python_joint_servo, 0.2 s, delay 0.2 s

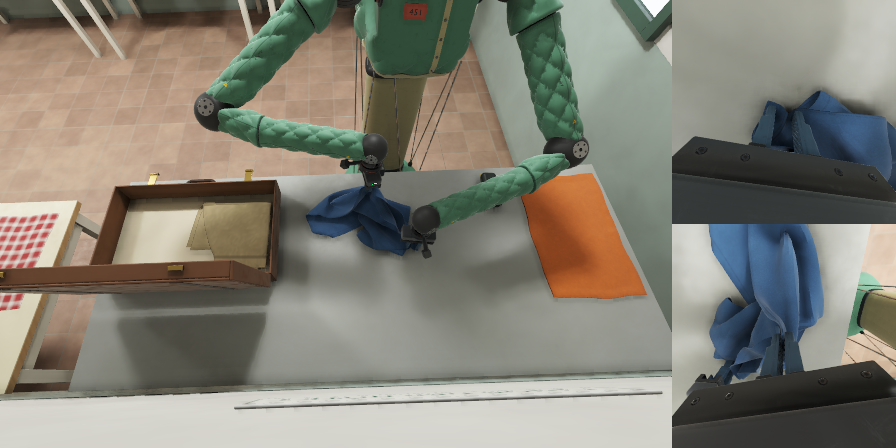R joints 51 53 -81 132 57 -89 158, 497 -176 947, 1 0 -100, -98 -17 -1, 5. L joints 50 26 -81 97 54 -85 63, 670 -15 816, 0 -1 -100, -13 -99 1, 24. Torso joints 857. Base. Camera 1096 -283 1894, -44 -1 -90, 2 100 -2
right.servo_j([0.887, 0.928, -1.406, 2.310, 0.998, -1.552, 2.750])
right.gripper.move(0.005)
left.servo_j([0.878, 0.446, -1.408, 1.690, 0.934, -1.480, 1.091])
left.gripper.move(0.024)
torso.move(0.857)
base.move(0.000, 0.000, 0.000)

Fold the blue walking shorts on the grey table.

right.servo_j([0.888, 0.929, -1.405, 2.312, 1.000, -1.553, 2.750])
right.gripper.move(0.000)
left.servo_j([0.879, 0.435, -1.414, 1.682, 0.925, -1.486, 1.098])
left.gripper.move(0.015)
